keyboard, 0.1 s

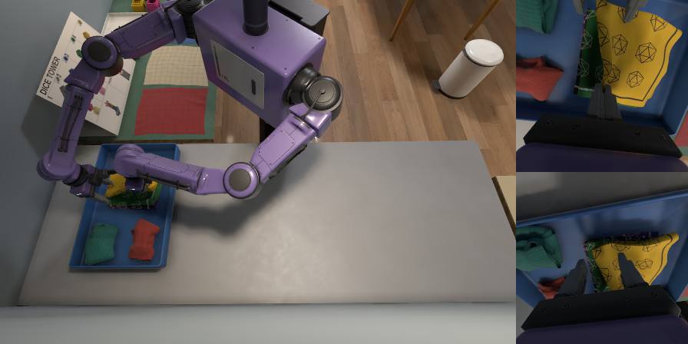R -545 888 337, 14 99 1, -3 0 100, 57. L -418 888 353, -22 97 0, 2 0 100, 4. Base. Camera 1757, -1 91 42, 100 1 0

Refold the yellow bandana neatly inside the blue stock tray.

R> d2 f7 s1 q1 L> x4
